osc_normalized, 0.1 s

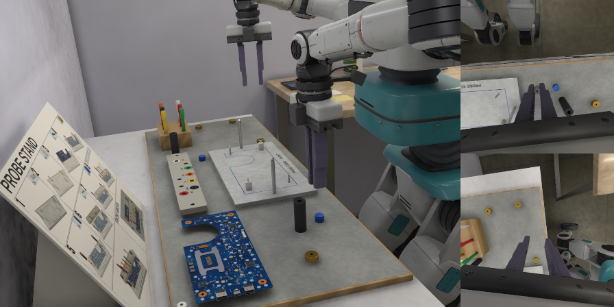R 352 -348 165, 0 0 -100, -98 18 0, 36. L 318 204 73, 0 1 -100, -17 99 1, 12. Base. Camera 550 1031 461, -7 -93 -35, -99 11 -9

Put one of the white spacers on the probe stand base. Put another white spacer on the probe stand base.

[0.000, 0.000, 0.000, 0.000, 0.000, 0.000, 0.43, 0.042, -0.134, 0.007, 0.000, 0.000, 0.000, 1.00, 0.000, 0.000, 0.000]
